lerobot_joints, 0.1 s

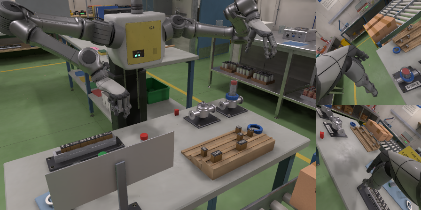R joints 86 103 -112 141 43 -29 55, 490 -335 108, 3 1 -100, 89 46 3, 13, tips 15 30 134, 16 72 135, 7 46 80, -11 44 71. L joints 51 67 -22 127 65 -99 57, 598 311 273, 0 0 -100, -100 0 0, 104, tips 9 10 133, 25 -112 135, 7 -113 135, -11 -113 131. Torso joints 693. Base. Camera 1262 -680 548, -75 50 -44, 56 83 -1
{"right_j1.pos": 86.1, "right_j2.pos": 102.7, "right_j3.pos": -112.2, "right_j4.pos": 141.3, "right_j5.pos": 42.5, "right_j6.pos": -29.5, "right_j7.pos": 55.0, "right_grip.pos": 12, "right_thumb_x.pos": 15.2, "right_thumb_y.pos": 30.2, "right_thumb_z.pos": 134.0, "right_index_x.pos": 16.1, "right_index_y.pos": 71.6, "right_index_z.pos": 135.5, "right_middle_x.pos": 6.8, "right_middle_y.pos": 46.4, "right_middle_z.pos": 80.1, "right_ring_x.pos": -10.6, "right_ring_y.pos": 43.7, "right_ring_z.pos": 71.0, "left_j1.pos": 51.2, "left_j2.pos": 67.4, "left_j3.pos": -22.2, "left_j4.pos": 127.4, "left_j5.pos": 65.0, "left_j6.pos": -98.9, "left_j7.pos": 56.9, "left_grip.pos": 100, "left_thumb_x.pos": 8.8, "left_thumb_y.pos": 9.9, "left_thumb_z.pos": 133.1, "left_index_x.pos": 24.9, "left_index_y.pos": -112.5, "left_index_z.pos": 134.8, "left_middle_x.pos": 6.5, "left_middle_y.pos": -112.6, "left_middle_z.pos": 135.3, "left_ring_x.pos": -11.3, "left_ring_y.pos": -113.2, "left_ring_z.pos": 131.3, "t1.pos": 692.8, "forward.pos": 0.0, "left.pos": 0.0, "turn_left.pos": 0.0}

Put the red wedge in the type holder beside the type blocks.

{"right_j1.pos": 85.9, "right_j2.pos": 97.5, "right_j3.pos": -111.0, "right_j4.pos": 143.5, "right_j5.pos": 40.2, "right_j6.pos": -29.3, "right_j7.pos": 56.1, "right_grip.pos": 13, "right_thumb_x.pos": 15.2, "right_thumb_y.pos": 30.2, "right_thumb_z.pos": 134.7, "right_index_x.pos": 15.8, "right_index_y.pos": 71.3, "right_index_z.pos": 135.4, "right_middle_x.pos": 6.7, "right_middle_y.pos": 46.6, "right_middle_z.pos": 80.4, "right_ring_x.pos": -10.6, "right_ring_y.pos": 43.1, "right_ring_z.pos": 70.6, "left_j1.pos": 51.1, "left_j2.pos": 67.4, "left_j3.pos": -22.1, "left_j4.pos": 127.4, "left_j5.pos": 65.0, "left_j6.pos": -98.8, "left_j7.pos": 56.9, "left_grip.pos": 100, "left_thumb_x.pos": 8.8, "left_thumb_y.pos": 9.9, "left_thumb_z.pos": 133.1, "left_index_x.pos": 24.9, "left_index_y.pos": -112.5, "left_index_z.pos": 134.8, "left_middle_x.pos": 6.5, "left_middle_y.pos": -112.6, "left_middle_z.pos": 135.3, "left_ring_x.pos": -11.3, "left_ring_y.pos": -113.2, "left_ring_z.pos": 131.3, "t1.pos": 693.1, "forward.pos": 0.0, "left.pos": 0.1, "turn_left.pos": 0.0}
